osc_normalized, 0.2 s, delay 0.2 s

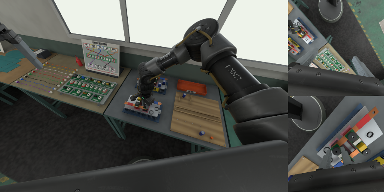R 490 -72 948, 0 0 -100, 84 53 0, 30. L 400 321 1362, 0 0 -100, -22 98 0, 110. Base. Camera 124 -10 1531, 61 -8 -79, -14 -99 0

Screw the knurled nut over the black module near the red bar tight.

[0.006, 0.004, 0.001, 0.001, 0.000, -0.701, 0.69, 0.000, 0.000, 0.000, 0.000, 0.000, 0.000, -1.00, 0.000, 0.000, 0.000]
